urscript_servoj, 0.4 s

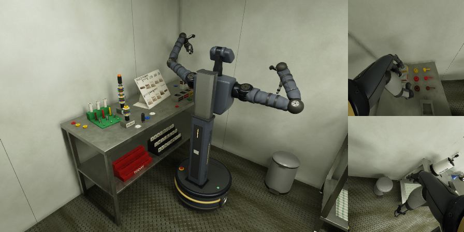R joints 113 98 -67 133 -95 108 -123, 330 -430 1085, 0 0 -100, 87 -50 0, 96, tips 15 -12 123, 21 106 124, 4 106 125, -13 107 122, -28 104 102. L joints 124 70 -78 67 88 -94 23, 517 529 1215, 10 -31 -95, -94 -33 0, 30, tips 16 -16 107, 16 -78 107, 6 -44 74, -10 -40 66, -22 -39 60. Torso joints 602. Base. Camera -1347 -648 1613, 71 53 -46, 61 -79 2
servoj([1.9727, 1.7112, -1.1767, 2.3230, -1.6599, 1.8888, -2.1413]) # right
rq_move(0) # right
set_thumb([0.015, -0.012, 0.123]) # right
set_index([0.021, 0.106, 0.124]) # right
set_middle([0.004, 0.106, 0.125]) # right
set_ring([-0.013, 0.107, 0.122]) # right
set_little([-0.028, 0.104, 0.102]) # right
servoj([2.1673, 1.2291, -1.3679, 1.1761, 1.5439, -1.6475, 0.4097]) # left
rq_move(175) # left
set_thumb([0.016, -0.016, 0.107]) # left
set_index([0.016, -0.078, 0.107]) # left
set_middle([0.006, -0.044, 0.074]) # left
set_ring([-0.010, -0.040, 0.066]) # left
set_little([-0.022, -0.039, 0.060]) # left
set_torso([0.602])
set_base([0.000, 0.000, 0.0000])

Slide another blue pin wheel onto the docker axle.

servoj([1.9723, 1.7126, -1.1775, 2.3223, -1.6605, 1.8873, -2.1429]) # right
servoj([2.0592, 1.3198, -1.3822, 1.1603, 1.4994, -1.5218, 0.3921]) # left
rq_move(174) # left
set_thumb([0.016, -0.015, 0.107]) # left
set_base([0.000, 0.000, 0.0006])
